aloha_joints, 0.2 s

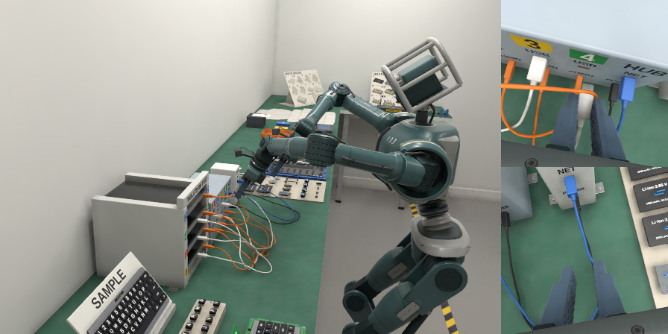R joints 116 27 -116 108 -102 66 -96, 516 -86 966, 50 -1 -87, 0 -100 1, 20. L joints 105 22 -112 84 -102 62 -112, 613 96 937, 50 0 -87, 0 -100 0, 15. Torso joints 342. Base. Camera 297 1596 1544, 17 -93 -31, -98 -19 4
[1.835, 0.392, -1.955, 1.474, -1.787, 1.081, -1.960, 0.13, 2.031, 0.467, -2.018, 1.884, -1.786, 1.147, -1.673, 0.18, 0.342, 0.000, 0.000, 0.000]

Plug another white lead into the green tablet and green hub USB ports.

[1.806, 0.383, -1.957, 1.432, -1.797, 1.048, -1.982, 0.00, 2.029, 0.472, -2.021, 1.891, -1.792, 1.146, -1.667, 0.18, 0.342, 0.000, 0.000, 0.000]
